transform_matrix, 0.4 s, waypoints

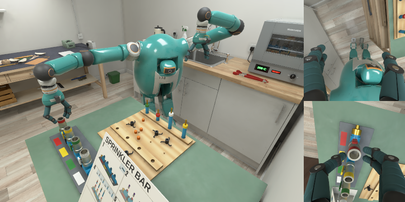R 410 -701 137, 1 0 -100, -59 80 0, 38, tips 0 -28 145, 12 27 147, -12 27 147. L 325 97 330, 0 0 -100, 0 -100 0, 126, tips 0 75 145, 12 -74 147, -12 -74 147. Base. Camera 1146 -512 635, -79 31 -53, 35 94 2
right matrix: -0.804 -0.594 0.009 0.410 -0.594 0.805 0.001 -0.701 -0.008 -0.004 -1.000 0.137; gripper: 0.038; thumb: 0.000 -0.028 0.145; index: 0.012 0.027 0.147; middle: -0.012 0.027 0.147
left matrix: 1.000 0.001 -0.001 0.325 0.001 -1.000 -0.002 0.097 -0.001 0.002 -1.000 0.330; gripper: 0.126; thumb: 0.000 0.075 0.145; index: 0.012 -0.074 0.147; middle: -0.012 -0.074 0.147
base: 0.000 0.000 0.000

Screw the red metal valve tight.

right matrix: -0.804 -0.594 0.009 0.409 -0.594 0.804 0.001 -0.702 -0.008 -0.005 -1.000 0.135; gripper: 0.032; thumb: 0.000 -0.024 0.146; index: 0.012 0.022 0.147; middle: -0.012 0.022 0.147
left matrix: 1.000 0.001 -0.002 0.325 0.001 -1.000 -0.002 0.097 -0.002 0.002 -1.000 0.330
